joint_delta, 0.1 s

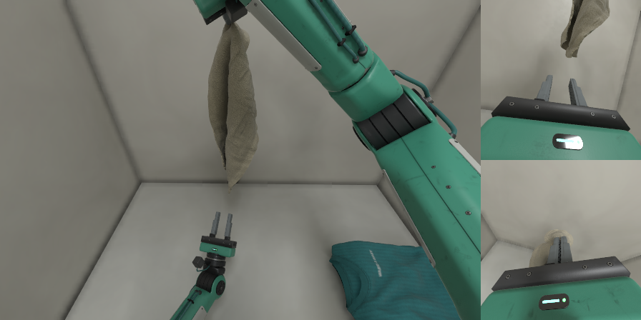R joints 99 4 -51 89 31 -108 25, 663 22 1638, 90 -1 -44, 21 -87 45, 3. L joints 1 5 -31 86 28 42 -18, 586 57 1070, 83 -17 53, -29 -95 15, 34. Torso joints 861. Base. Head 0 38. Camera 142 1 1664, 79 0 -62, 0 -100 0

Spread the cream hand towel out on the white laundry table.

R500500500500499500500500 L515481505463463562457500 B500500500 E500500
